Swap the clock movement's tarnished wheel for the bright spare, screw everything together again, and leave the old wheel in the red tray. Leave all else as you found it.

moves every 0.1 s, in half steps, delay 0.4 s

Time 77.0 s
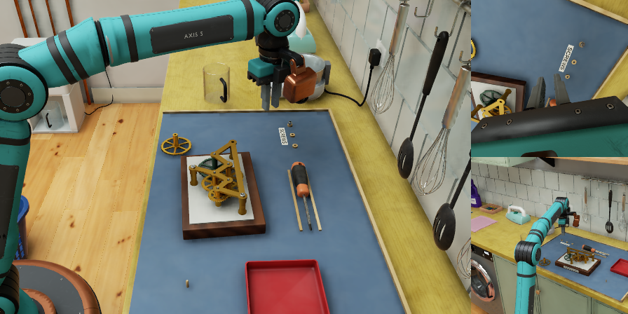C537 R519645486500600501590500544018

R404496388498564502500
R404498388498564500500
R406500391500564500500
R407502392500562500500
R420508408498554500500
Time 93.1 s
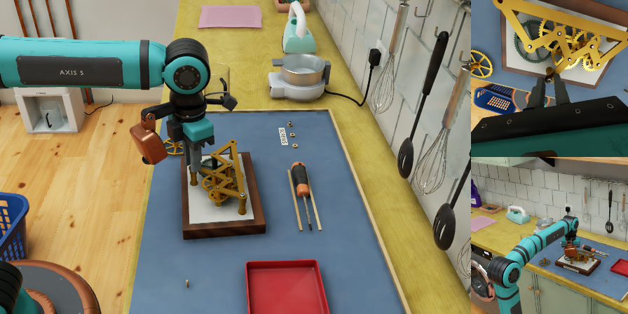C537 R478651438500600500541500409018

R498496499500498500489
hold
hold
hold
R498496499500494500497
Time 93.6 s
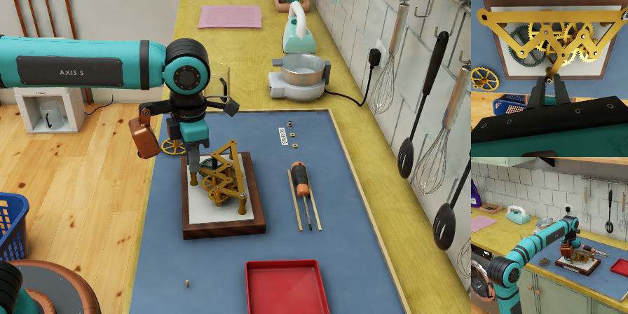C537 R478651438500600500533500405018

R498496499500454500497
R498496499500410500497
R498496499500372500497
R498496499500358500497
R497496500499354499497
R497496500500352497500
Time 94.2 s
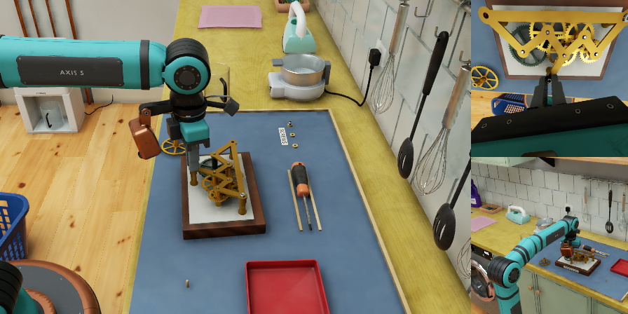C537 R478651438500600500544501410010

R497496499501352497500
R498496500500354498500
R498496500500354500500
R498496500500354500497
R498496499500352500500
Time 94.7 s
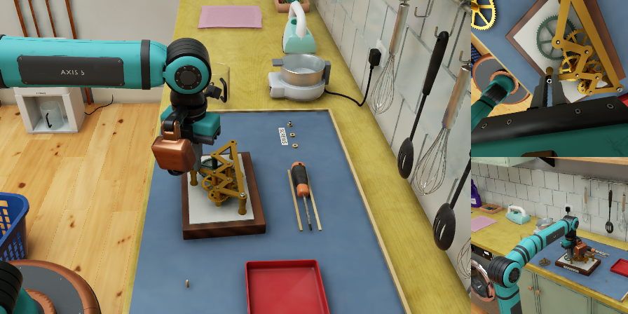C537 R478651438500600500599500489010

R498496499501354498500
R497496500501354499497
R497496499502354499497
R497496499500354500500
R498496500500352500497
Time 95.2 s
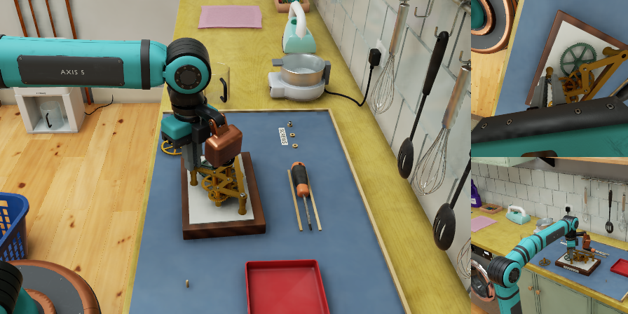C537 R478651438500600500559500580010

R498496500500354500497
R498496499500352500500
R498496499500354500497
R497496500500354500497
R497496500501354502497
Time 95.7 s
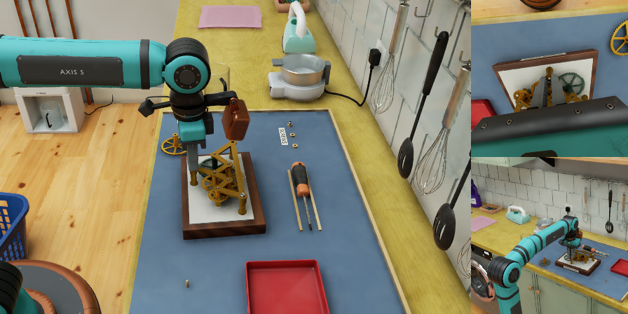C537 R478651438500600500461500592010

R497496499501354502497
R498496499500352500497
R498496500500352500500
R498496500500352500497
R498496499500354500500
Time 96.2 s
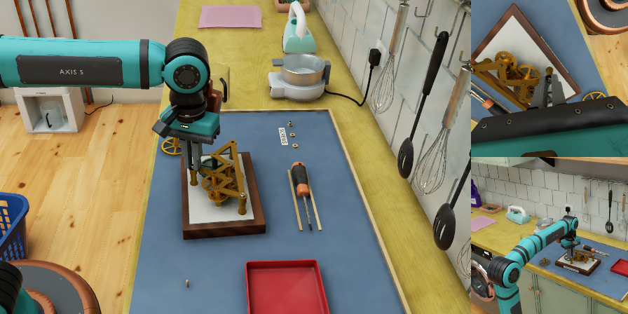C537 R478651438500600500401500512010

R498496499500354500500
R497496500500362500508
R497496499500400500500
R498498501500452500500
R498498500498528500500
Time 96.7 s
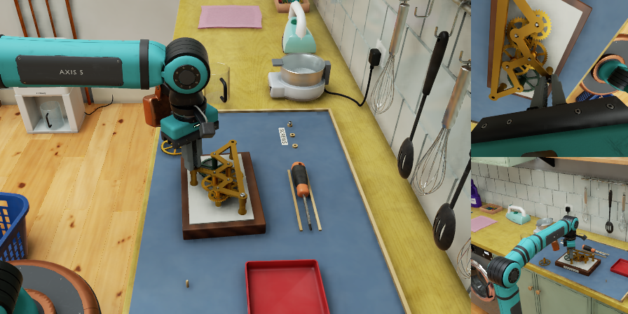C537 R478650438500600500440501420010

R498498500498588500500
R498498498500628500500
R498498499500642500500
R499498498500646500500
R498498501500648500500
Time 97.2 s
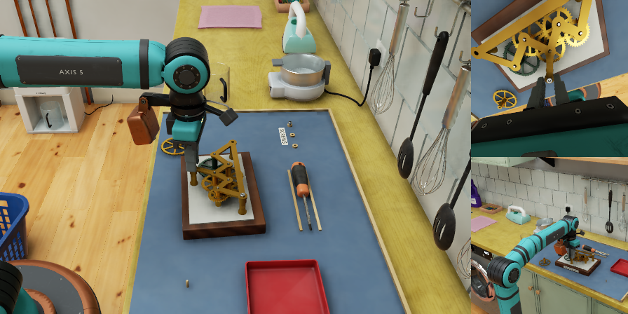C537 R478650438500600501485501401018

R497498500500648500500
R497498501501648498500
R498498500500646500500
R498498500500646500500
R498498498500646500500
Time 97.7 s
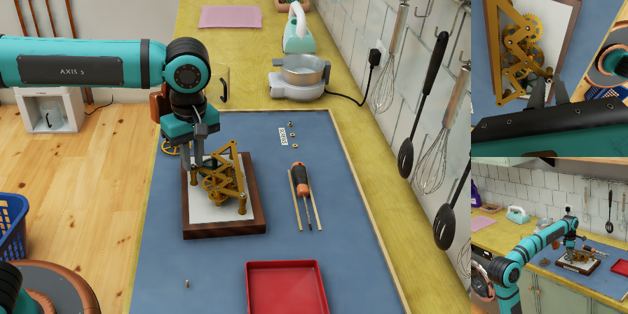C537 R478650438500600500410500456018

R497498499499646498500
R497498499499646498500
R497498500500646500500
R497498501500646500500
R498498499500648500500
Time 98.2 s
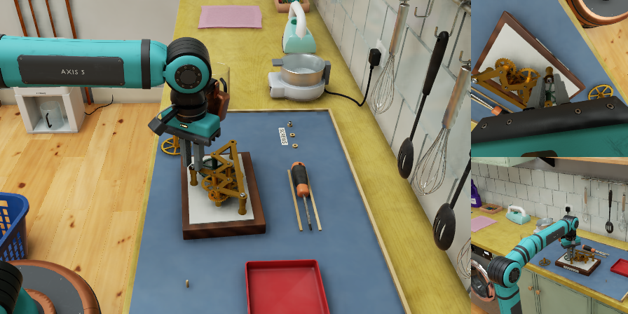C537 R478650438499600500423499564018

R498496500500648500500
R498498500500648500500
R498498501500646500500
R498498501497646499500
R499498498497646500500
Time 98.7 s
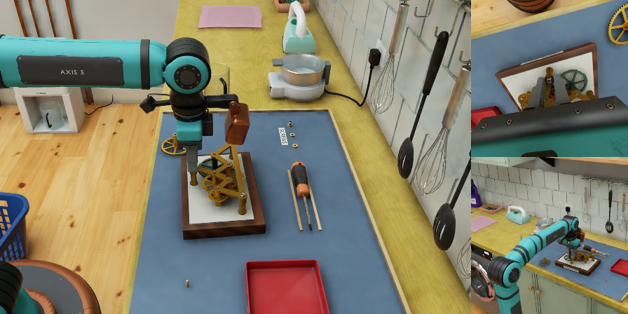C537 R478650438500600500517500599018

R498498499500646500500
R498498499500646500500
R498498499500646500500
R498498500500646500500
R498498500500648500500
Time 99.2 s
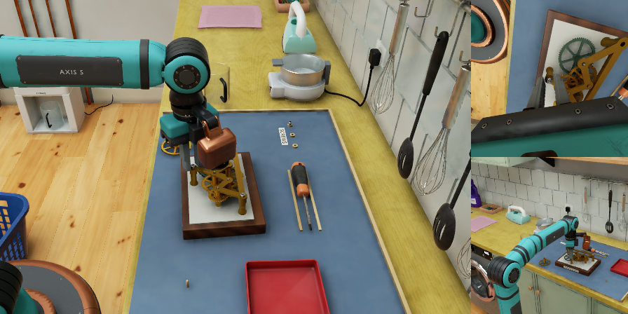C537 R478650438500600500594500535018

R498496501500648500500
R498496501501640502500
R500498500501600501500
R498498499500554500500
R498498499500518500500
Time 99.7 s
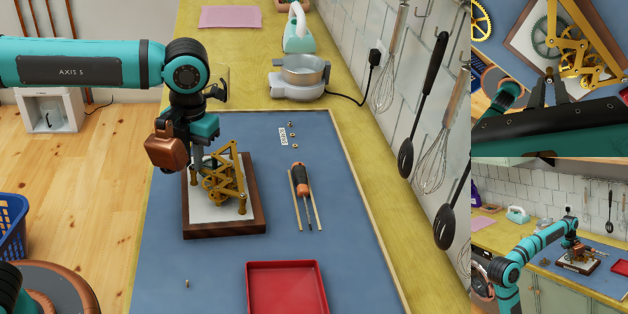C537 R478650438501600500577500437018

hold
hold
hold
R498498499500500500490
hold
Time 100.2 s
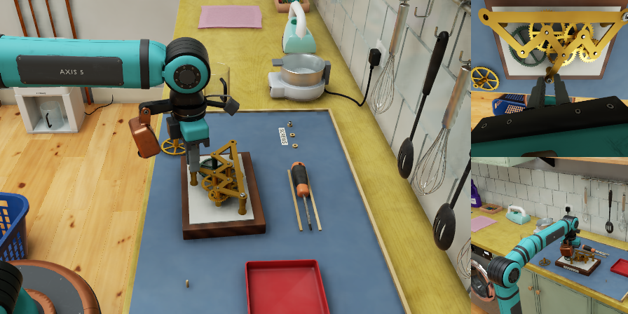C537 R478650438500600500533500405018

hold
hold
R498498499500474500500
R498498499500430500497
R498498499500388500497
R498498499500364500497
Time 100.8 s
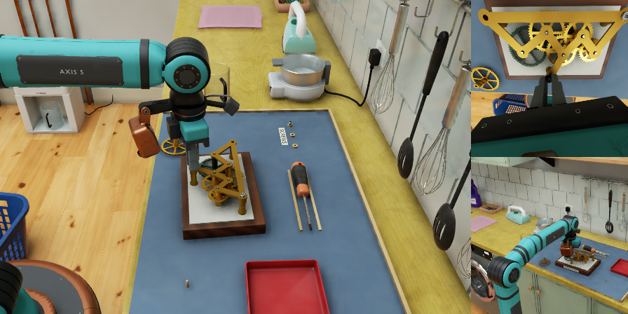C537 R478650438500600500533500405010

R497498500500356500497
R497498500500352500497
R497498499500352500497
R498498501500352500497
R498498500500354500497
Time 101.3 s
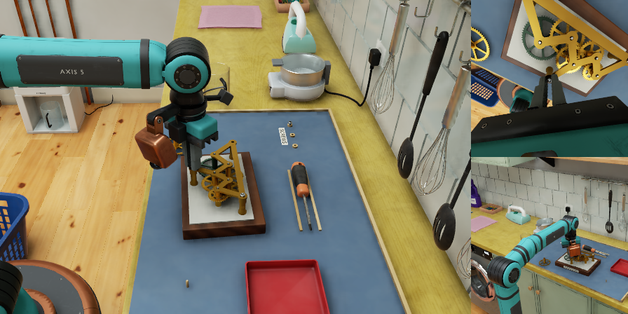C537 R478650438500600500586500449010

R498498500500354498500
R498498499503354499497
R498498499503354499497
R497498500500354500500
R497498500500354500500
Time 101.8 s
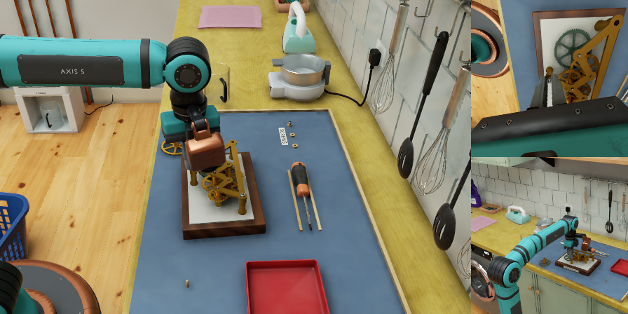C537 R478650438500600500587500549010

R497498499500352500500
R498498500500352500500
R498498500500352500497
R498498500500354500497
R498498499502354501500
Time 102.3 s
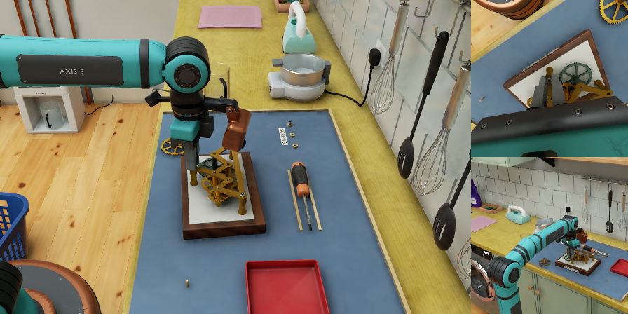C537 R478650438500600500501500600010

R497498500502354501497
R497498500500354500497
R497498499500354500500
R498498501500354500497
R498498500500352502500
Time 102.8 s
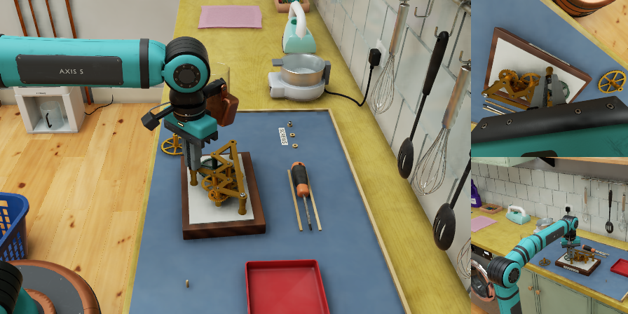C537 R478650438500600500414500551010

R498498500500352500497
R498498499500352500497
R498498499500354500500
R497498500500354500500
R497498500500380500508
